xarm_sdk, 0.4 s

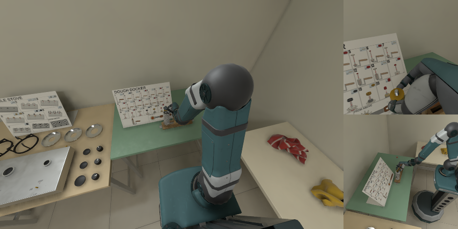R 549 104 188, 43 58 -69, 81 -59 0, 14, tips 14 26 124, 15 65 125, 7 45 62. Base. Head -10 50. Camera 16 159 778, 63 -11 -77, -17 -98 0
arm.set_servo_cartesian([548.5, 104.1, 187.9, 179.8, -46.2, 54.3])
arm.set_gripper_position(126)
arm.move_thumb(14.4, 26.2, 124.4)
arm.move_index(14.8, 65.5, 125.5)
arm.move_middle(6.6, 45.5, 62.5)
base.move(0.0, 0.0, 0.0)
head.move(-10.0, 50.1)

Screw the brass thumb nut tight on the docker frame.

arm.set_servo_cartesian([549.7, 106.4, 189.4, 179.7, -13.8, 82.0])
arm.set_gripper_position(202)
arm.move_thumb(14.3, 20.5, 124.4)
arm.move_index(14.8, 72.2, 125.5)
arm.move_middle(6.6, 44.5, 67.5)
base.move(-0.1, 0.0, 0.0)
